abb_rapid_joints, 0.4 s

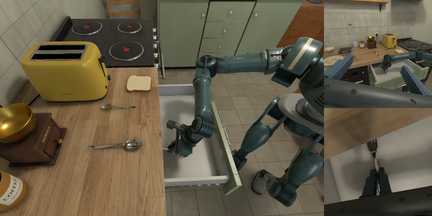R joints 65 58 -72 95 -130 87 90, 528 -404 43, 27 -36 -89, -81 -59 -1, 8. L joints 57 23 -3 136 -100 83 2, 362 76 447, 44 -89 -9, -88 -40 -25, 110. Torso joints 302. Camera 791 -237 697, -48 -41 -78, -67 74 2
T_ROB_R: MoveAbsJ [64.5,58.3,-71.7,95.0,-130.5,86.9,90.2], vmax, fine, tool0;
T_ROB_R: g_MoveTo 7.7;
T_ROB_L: MoveAbsJ [57.3,23.4,-2.7,135.5,-99.7,82.8,1.9], vmax, fine, tool0;
T_ROB_L: g_MoveTo 110.0;
Set_torso [301.8];

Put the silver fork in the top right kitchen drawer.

T_ROB_R: MoveAbsJ [63.0,61.1,-74.5,111.0,-132.1,89.0,96.2], vmax, fine, tool0;
T_ROB_R: g_MoveTo 0.0;
T_ROB_L: MoveAbsJ [57.3,23.4,-2.8,135.5,-99.7,82.8,1.9], vmax, fine, tool0;
